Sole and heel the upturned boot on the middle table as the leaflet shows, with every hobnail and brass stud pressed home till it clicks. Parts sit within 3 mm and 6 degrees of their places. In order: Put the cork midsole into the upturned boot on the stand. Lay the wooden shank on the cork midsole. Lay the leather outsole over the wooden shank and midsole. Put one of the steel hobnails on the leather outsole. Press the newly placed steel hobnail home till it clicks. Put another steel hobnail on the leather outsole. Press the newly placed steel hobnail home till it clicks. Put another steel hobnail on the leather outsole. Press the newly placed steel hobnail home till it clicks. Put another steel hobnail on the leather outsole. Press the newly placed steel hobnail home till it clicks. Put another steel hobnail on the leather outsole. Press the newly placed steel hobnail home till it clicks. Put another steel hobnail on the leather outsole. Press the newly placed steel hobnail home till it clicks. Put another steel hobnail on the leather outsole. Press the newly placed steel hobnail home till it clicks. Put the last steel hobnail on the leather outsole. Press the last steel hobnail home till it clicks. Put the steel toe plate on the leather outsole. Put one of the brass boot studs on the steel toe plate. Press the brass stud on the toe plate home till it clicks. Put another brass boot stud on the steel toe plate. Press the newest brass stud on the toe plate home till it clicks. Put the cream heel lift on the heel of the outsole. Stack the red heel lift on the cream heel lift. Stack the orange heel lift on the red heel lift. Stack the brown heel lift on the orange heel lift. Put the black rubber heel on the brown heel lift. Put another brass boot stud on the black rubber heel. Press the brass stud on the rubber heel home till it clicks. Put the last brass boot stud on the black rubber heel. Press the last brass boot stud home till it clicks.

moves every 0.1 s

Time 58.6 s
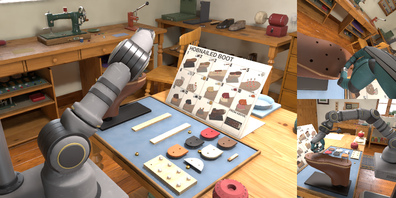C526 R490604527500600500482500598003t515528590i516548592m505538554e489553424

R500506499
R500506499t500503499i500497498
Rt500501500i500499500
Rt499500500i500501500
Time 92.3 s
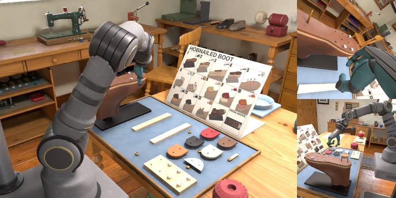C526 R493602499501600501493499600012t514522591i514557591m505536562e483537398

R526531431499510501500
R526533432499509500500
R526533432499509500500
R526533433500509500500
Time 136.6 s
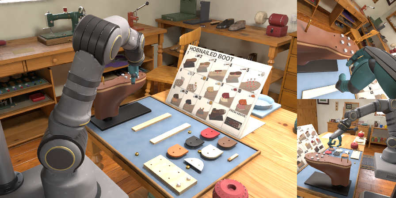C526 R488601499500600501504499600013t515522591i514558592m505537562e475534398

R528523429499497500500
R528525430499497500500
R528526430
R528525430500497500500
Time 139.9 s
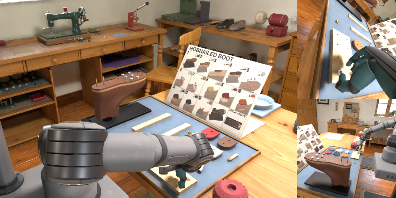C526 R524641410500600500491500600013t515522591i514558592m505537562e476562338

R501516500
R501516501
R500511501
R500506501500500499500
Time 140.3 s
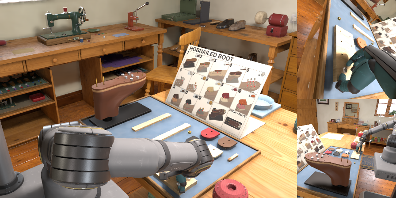C526 R524646410500600500491500600013t515522591i514558592m505537562e478564338

hold
Rt500503500i500498501
Rt500505500i500495501
hold
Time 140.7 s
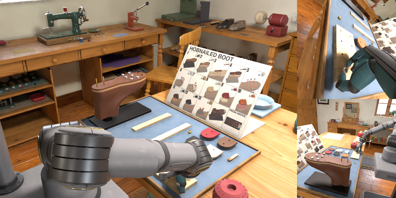C526 R524646411501600500491500600010t515524591i514556591m505537562e478563338

Ri501495500
Ri501495500
Rt500497500
Rt500496500i500496501
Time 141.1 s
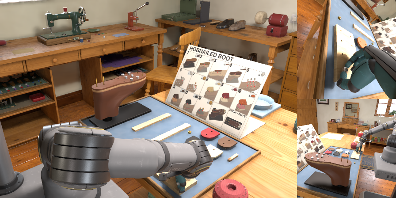C526 R524646410501600500491500600005t515526590i515550591m505537562e478564338

Ri500496501
Ri500496501
Ri500496500
Ri501496500
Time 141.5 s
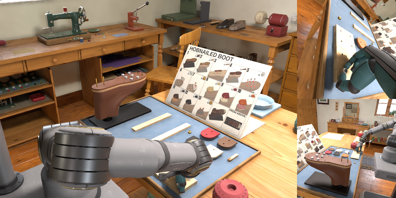C526 R524646411501600500491500600006t514523590i516547591m505537562e478564338

Rt500501500i500499500
Rt500504499i500498499m500500498
Rm500500497
Rt500504499i500497499
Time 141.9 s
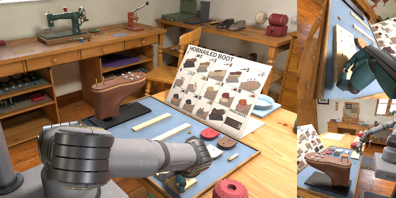C526 R524646411501600500491500600004t515525590i516546591m505537560e478564338

Rm500500497
hold
Rm500500497
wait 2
R500498500m500500498
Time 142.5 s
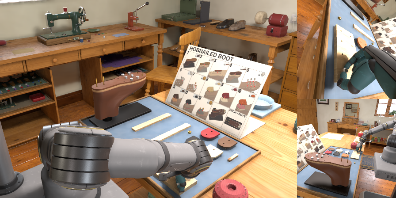C526 R524646410501600500491500600003t515526590i516547591m505537556e478564338

R500493501
R500484501
R499475504i501495498
R494469515500497500500
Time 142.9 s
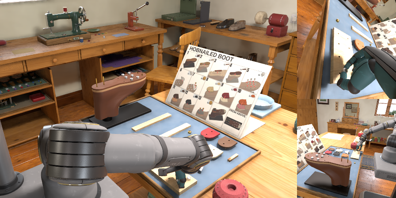C526 R524641411501600500491500600003t515526590i516546592m505537555e476562338

R488467529500495500500
R481469544500492500500
R476471555500490500500
R474472561500489501500
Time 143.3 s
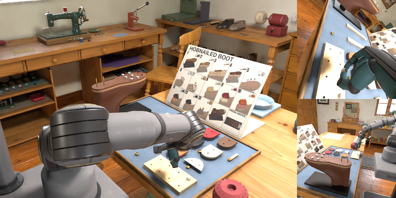C526 R518632423501600500483501599003t515526590i516546592m505537555e477557342

R473472564501488501500
R472473565501488501500
R472473565501488500500
R472473565500488500500
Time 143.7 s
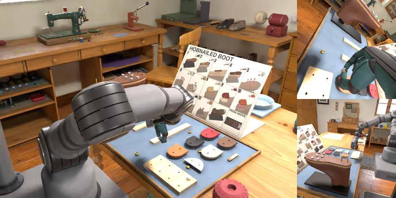C526 R510624443501600500471500596003t515526590i516546592m505537555e484552352

R472473564500488500500
R471472564500488500500
R471473564501488501500
R472472565501488501500
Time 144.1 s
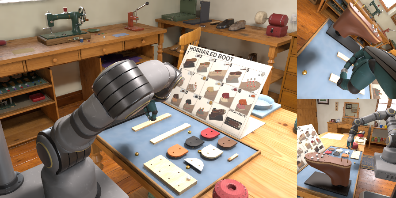C526 R501615462500600499459501591003t515526590i516546592m505537555e491548366

R472473565501488501500
R472472565501488500500
R472473565501488500500
R471473564501488500500
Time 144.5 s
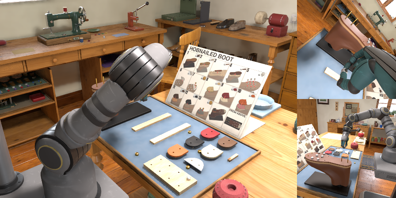C526 R493607482500600499448501585003t515526590i516546592m505537555e496547383

R471474565501488500500
R471478566501488500500
R471484567500488500500
R470491567500488500500
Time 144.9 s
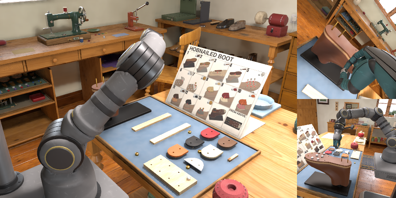C526 R484601501500600499437500578003t515526590i516546592m505537555e497549403

R471499564500489500500
R476506552501491500500
R483510537501493499500
R491510521
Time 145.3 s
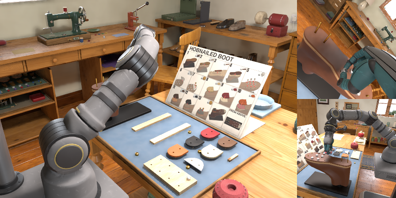C526 R477602517500600499430501571003t515526590i516546592m505537555e495557422

R496506510
hold
hold
hold
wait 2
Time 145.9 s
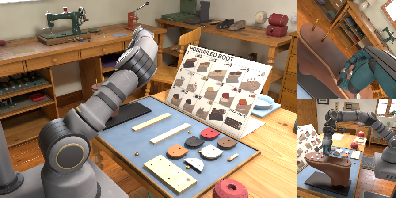C526 R476603519500600500429501571003t515526590i516546592m505537555e494558424

hold
R501499498
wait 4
R500501499
R500504499
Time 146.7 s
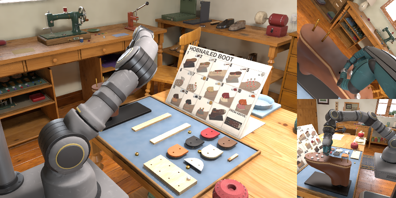C526 R476603519500600500429500571003t515526590i516546592m505537555e494558424

R500506499t500501500i501495497
R500508499i501496498
Rt500501500i500499499
Rt500500499i500501500
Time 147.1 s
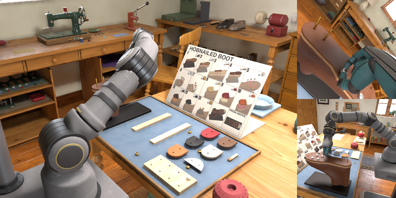C526 R476605518500600500429501570003t514525591i516546592m505537555e494558424

Rt500499499i500502500
Rt500498500i500502500
Rt500497500i500502500
Rt499496500i499504500
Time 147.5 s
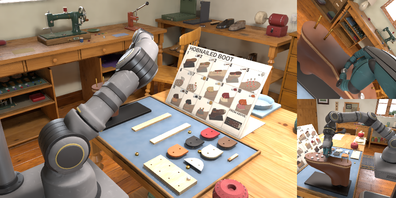C526 R476606518500600500429500571007t514524590i516549592m505537555e495558424

Rt500498500i499506500m500500503
Rt500501500m500500505
Rm500500505
Rm500500505
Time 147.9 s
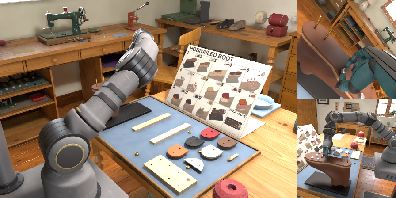C526 R476606518500600500429500571010t514523590i515555592m505537559e495558424

hold
Rt500501500
Rm500500501
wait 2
R502495499
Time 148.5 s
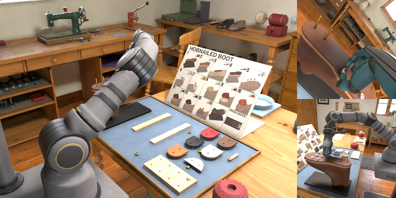C526 R476606518500600500429500571009t514524590i515555592m505537562e495558424

R502491499t500502500i500497500
R502491499t500504500i500494500
hold
R501497499t501503500i501494499
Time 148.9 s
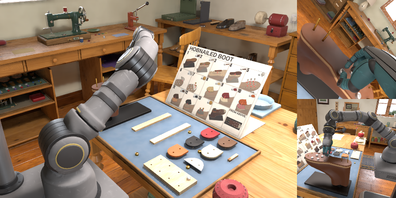C526 R476603518501600500429500571004t514527590i515550592m505537562e494558424

Ri501494499
Rt500502500i501495500
Rt500502500i501495500
Rt499503500
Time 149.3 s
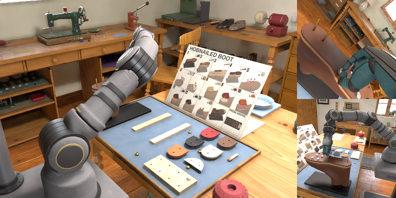C526 R476603518500600500429501571000t515529591i516544592m505537562e494558424

Rt500504500
Rt500505500
Rt500505500
R500502499t500505500
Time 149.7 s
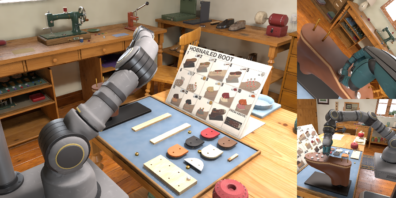C526 R476603518500600500429500571000t514534591i516543592m505537562e494558424

R500505499t500501499i500498499
R500507499t501502498i500496498m500500498
R501508499m500500497
R501510499t501504498i501495498
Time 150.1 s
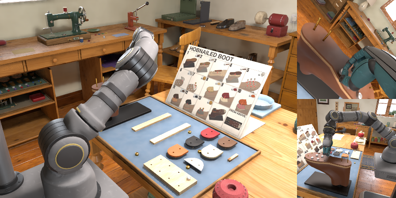C526 R476604518500600500429500571000t514534590i516542591m505537560e494558424

R502512499m500500497
hold
Rm500500497
hold
R501510499m500500497
hold
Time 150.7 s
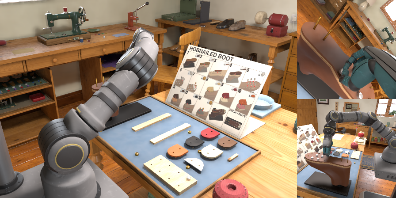C526 R476605518500600501429500571000t514534589i517542590m505537555e495558424

hold
R501499499
R502489497500500500500t501503499m500501500
R509484484500503500500t501500500i499500500m500500501
R518482469501506500500t500493501i498509501m500500505e508482464
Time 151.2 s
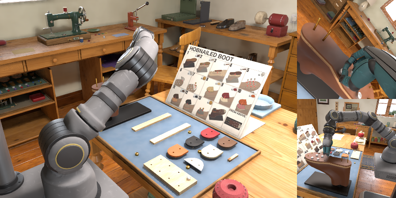C526 R476603518500600500429500571000t514533590i517542591m505537555e494557423

R526487452500509500500t500488501i498515501m500499507
R532495442500511500500i498514501
R534504437499512501500t500492501m500500504
R535512435499513501500t500497500
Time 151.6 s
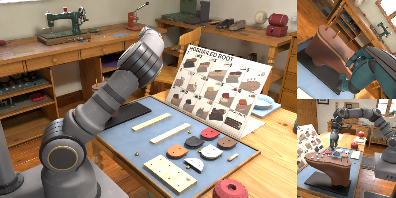C526 R485600503501600501437500578012t514522591i514557592m505536562e497550406

R535519435499513501500
R535523435499512500500
R535525436499512500500e495497440
R534526437500512500500
